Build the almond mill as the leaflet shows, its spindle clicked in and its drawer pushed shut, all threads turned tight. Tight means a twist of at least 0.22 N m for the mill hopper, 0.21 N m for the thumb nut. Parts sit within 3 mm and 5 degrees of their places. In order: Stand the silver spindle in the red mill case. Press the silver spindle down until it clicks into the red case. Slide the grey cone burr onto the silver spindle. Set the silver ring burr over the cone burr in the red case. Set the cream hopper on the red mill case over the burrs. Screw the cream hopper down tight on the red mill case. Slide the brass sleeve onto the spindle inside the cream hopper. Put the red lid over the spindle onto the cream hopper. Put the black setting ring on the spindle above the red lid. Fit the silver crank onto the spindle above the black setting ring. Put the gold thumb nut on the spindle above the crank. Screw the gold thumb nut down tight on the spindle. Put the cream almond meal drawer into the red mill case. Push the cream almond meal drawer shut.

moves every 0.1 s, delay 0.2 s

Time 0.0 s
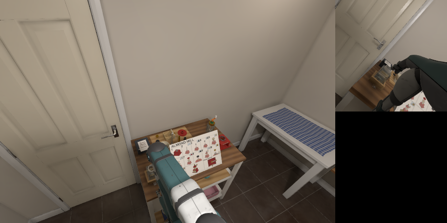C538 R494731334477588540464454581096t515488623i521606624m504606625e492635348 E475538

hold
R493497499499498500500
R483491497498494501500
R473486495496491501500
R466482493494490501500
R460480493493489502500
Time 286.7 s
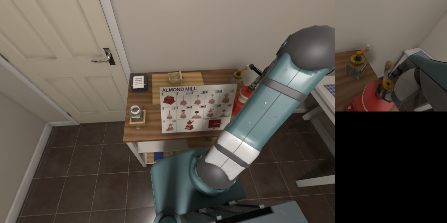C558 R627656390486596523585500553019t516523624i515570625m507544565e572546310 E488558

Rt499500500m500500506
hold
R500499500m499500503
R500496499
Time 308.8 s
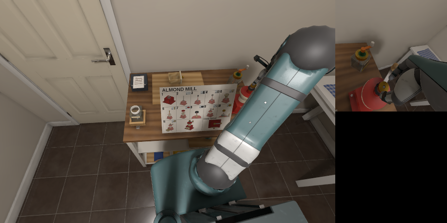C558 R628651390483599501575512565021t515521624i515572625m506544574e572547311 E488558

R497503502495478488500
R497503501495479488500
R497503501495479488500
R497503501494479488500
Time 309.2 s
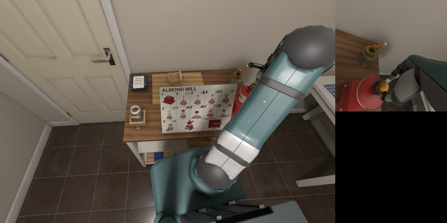C558 R627653390502599490551508585022t515521624i515572625m506544574e571547312 E488558

R496503500494479487500
R496504500494479487500
R497504500494479487500
R497505500494479487500
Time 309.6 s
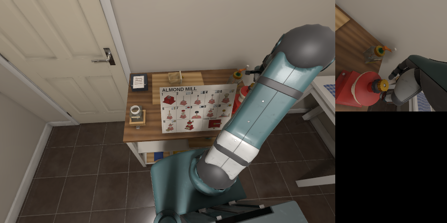C558 R627654390525596486523508597022t515521624i515572625m506544574e570547312 E488558

R497505500494480487500
R498507500496485490500
R498508499497491494500
R499506499499495497500
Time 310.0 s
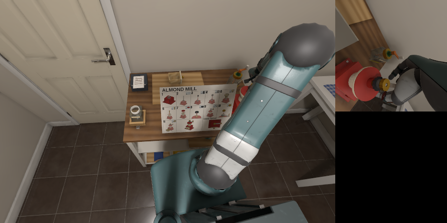C558 R627656390547588489495515599022t515521624i515572625m506544574e569547313 E488558

hold
R500500500500500500500
hold
Rt501505500i500496500
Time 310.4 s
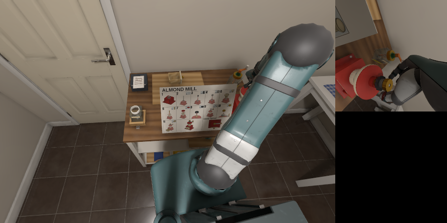C558 R626658390552585490490517598022t515521624i515572625m506544574e569547313 E488558

hold
hold
Rt500504500i500496500
Rt500499500i500496500
Ri500501500
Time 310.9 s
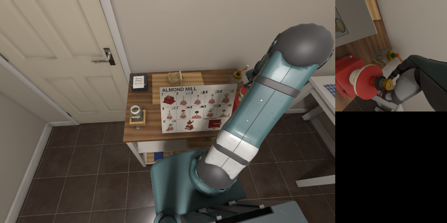C558 R627658390551585490490517598016t515525624i515568625m506544574e569547313 E488558

Rt501508498i501493498m500500499
Rt501517495i502484495m500500497
Rt502523493i503478493
R500499500500503503500m500500497
R501499501500506506500t502522493m500500497
R502499501499511509500m500500497
R502498501500515512500m500500497
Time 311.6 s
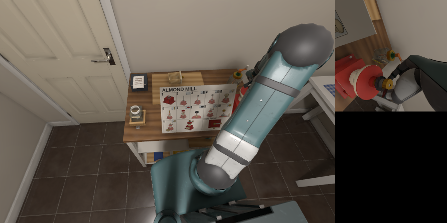C558 R626658390550586489491517598013t515527624i516566625m506544571e569547314 E488558

R503498501501518513500m500500497
R504498500501521514500
R505498500502523514500t505523493m500500497
R505499499503525513500
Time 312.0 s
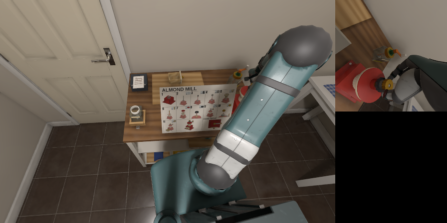C558 R626658391532593481509517598013t513527624i516565625m506544568e571549315 E488558

R504499499505526513500m500500497
R504499498506528513500
R505499497507529512500t509523493m500501498
R505499497508529511500
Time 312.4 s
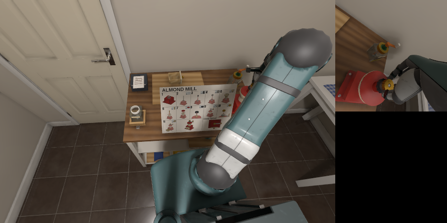C558 R627658391504598480541517590013t511527624i517565625m506544565e573551316 E488558

R504499496509528510500
R503499496509526509500
R503500496508521507500
R503500495506514505500
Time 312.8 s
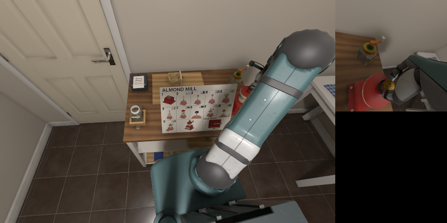C558 R627658391482598495572517567013t513527624i517565625m506545563e574550314 E488558

R503499496503507502500t509523493
hold
hold
Rt506517495i500486496
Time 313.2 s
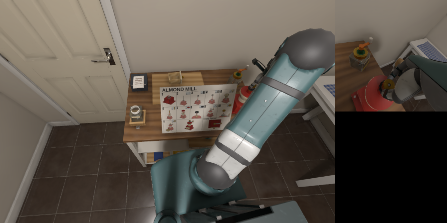C558 R627658390475596509584517551013t513527624i517565625m506545563e574549313 E488558

Rt502506499i500495499
Rt499499500i500501500
Rt500497500i501503500
R501500499t500497500
Ri500502500
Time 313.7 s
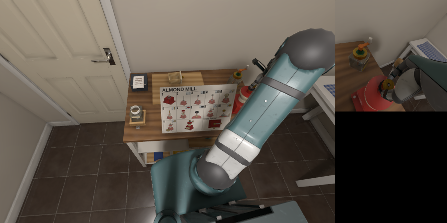C558 R628658390475596509584517551016t513525624i517568625m506545563e574549313 E488558

R500499500i500501500
R500494500t501498500i499500500m500499504
R500488500i498501500m500499506
R500483500
